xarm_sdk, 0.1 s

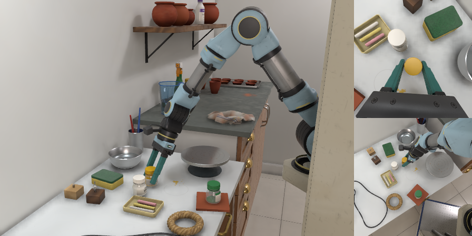R 619 -406 28, 43 3 -90, 6 -100 0, 45. Camera 972 568 549, -40 -87 -29, -91 42 1
arm.set_servo_cartesian([618.5, -406.3, 28.2, -179.7, -25.3, 3.5])
arm.set_gripper_position(481)

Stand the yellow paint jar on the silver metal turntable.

arm.set_servo_cartesian([617.5, -406.7, 35.4, -179.7, -25.2, 3.4])
arm.set_gripper_position(409)
